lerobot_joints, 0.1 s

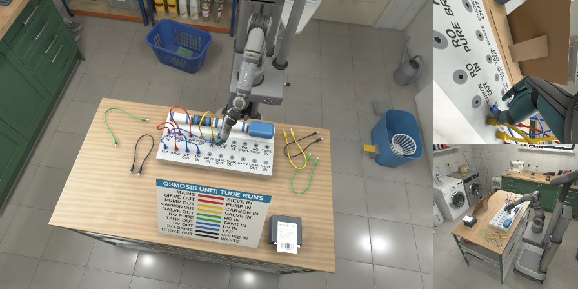R joints 6 13 -1 122 -82 19 61, 495 -121 81, -2 -47 -88, 100 -4 0, 14, tips 13 21 105, 13 58 106, 6 37 62. Torso joints 564. Base. Camera 1078 -64 1191, -45 -5 -89, -14 99 2
{"j1.pos": 6.0, "j2.pos": 13.5, "j3.pos": -1.1, "j4.pos": 122.3, "j5.pos": -82.2, "j6.pos": 18.8, "j7.pos": 60.6, "grip.pos": 18, "thumb_x.pos": 12.8, "thumb_y.pos": 20.5, "thumb_z.pos": 104.5, "index_x.pos": 12.7, "index_y.pos": 58.1, "index_z.pos": 105.5, "middle_x.pos": 5.6, "middle_y.pos": 36.6, "middle_z.pos": 62.0, "t1.pos": 563.9, "forward.pos": 0.0, "left.pos": 0.0, "turn_left.pos": 0.0}

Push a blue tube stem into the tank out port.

{"j1.pos": 6.0, "j2.pos": 16.1, "j3.pos": -3.1, "j4.pos": 122.5, "j5.pos": -91.9, "j6.pos": 16.9, "j7.pos": 69.8, "grip.pos": 18, "thumb_x.pos": 12.2, "thumb_y.pos": 20.7, "thumb_z.pos": 104.6, "index_x.pos": 12.3, "index_y.pos": 57.6, "index_z.pos": 105.1, "middle_x.pos": 5.5, "middle_y.pos": 35.9, "middle_z.pos": 61.3, "t1.pos": 563.9, "forward.pos": 0.0, "left.pos": 0.0, "turn_left.pos": 0.0}
